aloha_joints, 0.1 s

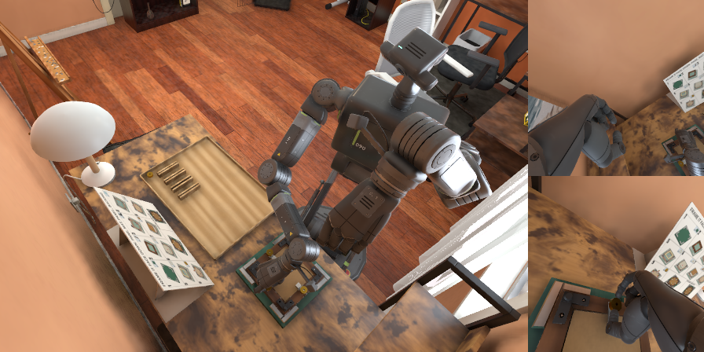R joints 49 7 -59 75 6 -93 83, 559 -62 56, 0 0 -100, 83 -56 0, 12, tips 16 28 107, 19 65 108, 6 45 63, -10 42 57, -22 41 52. L joints 121 -1 -56 33 65 -98 18, 582 37 620, 0 0 -100, -97 25 0, 6, tips 17 -32 106, 18 -62 108, 6 -43 74, -10 -41 66, -22 -39 59. Torso joints 320. Base. Camera 893 35 1145, -53 -27 -81, -56 82 8
[2.116, -0.014, -0.973, 0.578, 1.129, -1.715, 0.314, 0.06, 0.017, -0.032, 0.106, 0.018, -0.062, 0.108, 0.006, -0.043, 0.074, -0.010, -0.041, 0.066, -0.022, -0.039, 0.059, 0.857, 0.131, -1.026, 1.308, 0.107, -1.626, 1.447, 0.13, 0.016, 0.028, 0.107, 0.019, 0.065, 0.108, 0.006, 0.045, 0.063, -0.010, 0.042, 0.057, -0.022, 0.041, 0.052, 0.320, 0.000, 0.000, 0.000]

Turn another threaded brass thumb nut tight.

[2.115, -0.013, -0.973, 0.579, 1.129, -1.715, 0.314, 0.06, 0.017, -0.032, 0.107, 0.017, -0.062, 0.108, 0.006, -0.043, 0.074, -0.010, -0.041, 0.066, -0.021, -0.039, 0.059, 0.861, 0.301, -1.075, 1.447, 0.296, -1.331, 1.066, 0.18, 0.016, 0.024, 0.107, 0.019, 0.068, 0.108, 0.006, 0.045, 0.063, -0.010, 0.041, 0.056, -0.022, 0.041, 0.052, 0.320, 0.000, 0.000, 0.000]
